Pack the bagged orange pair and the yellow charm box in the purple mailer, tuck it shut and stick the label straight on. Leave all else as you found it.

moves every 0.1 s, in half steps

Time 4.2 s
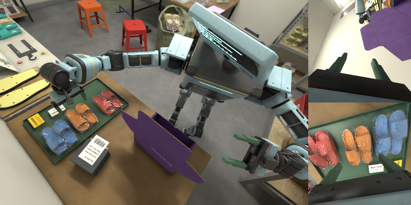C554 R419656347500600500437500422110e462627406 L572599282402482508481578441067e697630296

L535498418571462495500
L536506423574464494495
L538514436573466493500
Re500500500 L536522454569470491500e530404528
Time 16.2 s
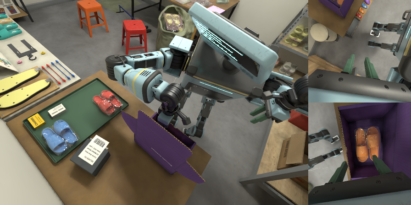C554 R533648328511599494450500414074e471612377 L624622327484598506535500594030e705590304

R490468584488470481500
R495480553493480489500
hold
hold
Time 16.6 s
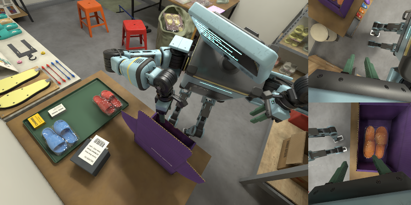C554 R533644337519598491460499408074e465613389 L624622327484598506535500594030e705590304

hold
hold
R499500502 B501498499
B502494497
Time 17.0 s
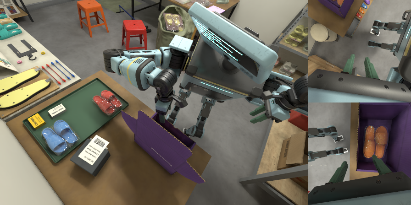C554 R532644337519598492460500408074e465613389 L624622327483598506535500594030e704590304

B503490494
B505486491
B507482489
B508479487
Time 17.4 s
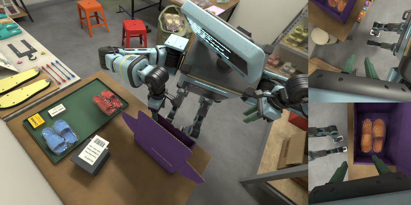C554 R523644340518598491458500409074e458613393 L614622327484598506538500593030e696590302

L498500499 B509475485
B510472483
B510469481
B511467479
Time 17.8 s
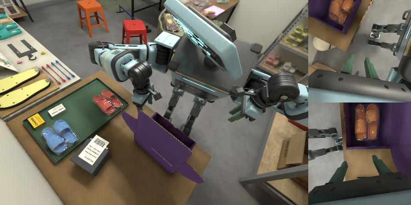C554 R506645345518598490453500412074e445613401 L596622327484598507543500590030e677590298

B512465478
B513464478
B513462477
B513461476
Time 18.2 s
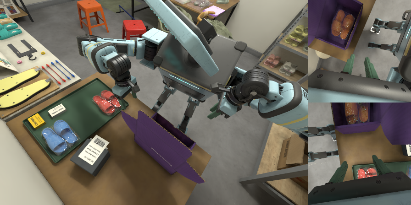C554 R484645353517598489447500415074e428613413 L574622329485598508549500587030e653590295

B513461476
B513462476
B513462477
B513463477
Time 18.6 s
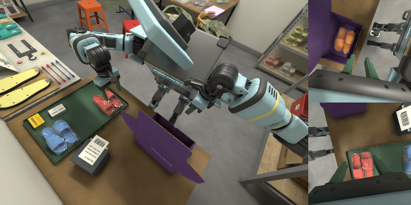C554 R463645363516598488441500419074e411613427 L550622333485598509555500583030e627590293

B513465478
B512467479
B511469481
B510471483
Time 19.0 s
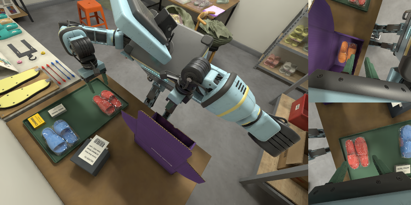C554 R445645373516598487436500423074e397613441 L530622337486598510560500580030e603590293

B509474484
B508478486
B507481488
B505485491
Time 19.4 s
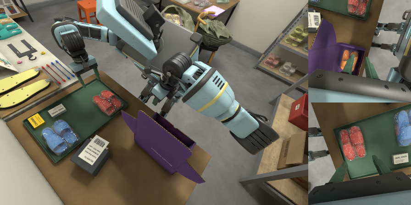C554 R434645380515598486433500426074e387613450 L517622341486598511563500577030e588590293

B504489493
B503493496
hold
hold
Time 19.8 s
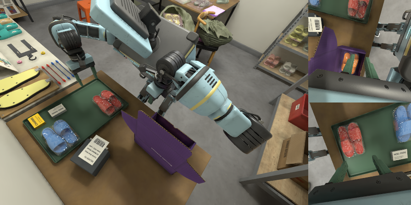C554 R430645382515598486432500426074e384613453 L514622342487598511564500577030e582590294

hold
hold
hold
R460514470
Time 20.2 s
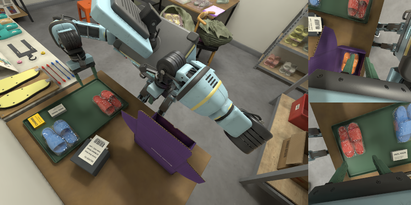C554 R430645381515598486433500426074e384613453 L514622342486598511564500577030e583590294

R419528441500498500500
R403534429
R403534429500498502500e501512467
R403534429500498502500
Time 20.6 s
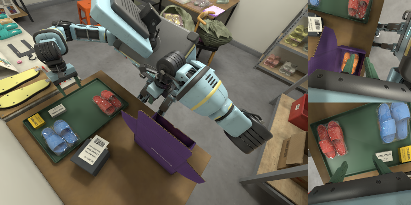C554 R410651366516598486434500425074e384617447 L514622342486598511564500577030e582590294

R401532428500498502500
R401534430
R403534431
R405532431500498502500e514502429
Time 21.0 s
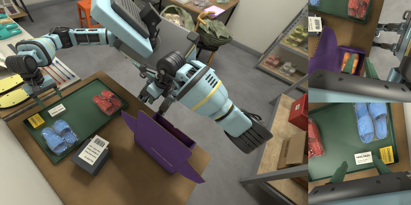C554 R389658351517598487435501424074e386620436 L514622342486598511564500577030e582590294

R407532432499498504500e519498424
R419526441
R431520450
R436518455500498502500
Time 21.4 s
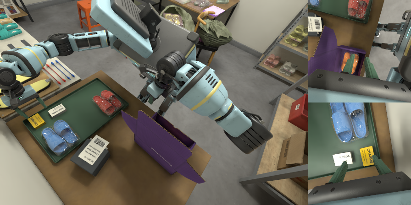C554 R373664339517598487435501424074e390620420 L514622342486598511564500577030e582590294

R456512468
R483506486
hold
hold
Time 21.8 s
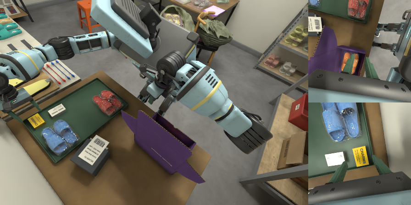C554 R369665336516598487436501423074e394620412 L514622342486598511564500577030e582590294

R500534498500500502490
R501566496500500502489
R501564496500500500500
R500542498
